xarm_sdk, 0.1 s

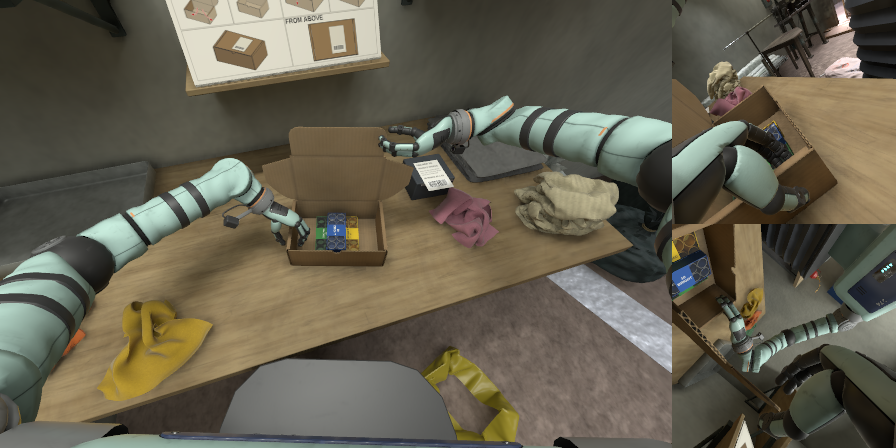R 569 -96 1087, 48 86 -14, -87 49 0, 34, tips 12 16 105, 18 63 105, 3 62 105. L 450 121 864, -21 -4 -98, -2 100 -3, 30, tips 13 -18 105, 18 -61 105, 3 -61 105. Base. Head 1 51. Camera 99 2 1435, 58 1 -81, 2 -100 0
right.set_servo_cartesian([568.6, -95.8, 1087.2, 179.3, 81.9, -119.9])
right.set_gripper_position(355)
right.move_thumb(12.2, 16.3, 104.7)
right.move_index(18.1, 62.7, 105.3)
right.move_middle(3.1, 62.4, 105.3)
left.set_servo_cartesian([449.5, 120.9, 863.8, -178.0, -12.4, -179.1])
left.set_gripper_position(321)
left.move_thumb(12.8, -17.8, 104.8)
left.move_index(17.6, -60.8, 105.4)
left.move_middle(3.5, -60.9, 105.4)
base.move(0.0, 0.0, 0.0)
head.move(1.3, 51.1)

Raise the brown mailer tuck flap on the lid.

right.set_servo_cartesian([568.9, -85.8, 1084.6, 179.5, 81.8, -119.7])
right.move_thumb(12.4, 16.1, 104.7)
right.move_index(18.1, 62.8, 105.2)
right.move_middle(3.2, 62.4, 105.3)
left.set_servo_cartesian([449.7, 121.9, 839.2, -178.1, -12.1, -179.0])
left.set_gripper_position(324)
left.move_thumb(12.4, -17.0, 104.7)
left.move_index(17.6, -60.4, 105.7)
left.move_middle(3.5, -60.1, 105.6)
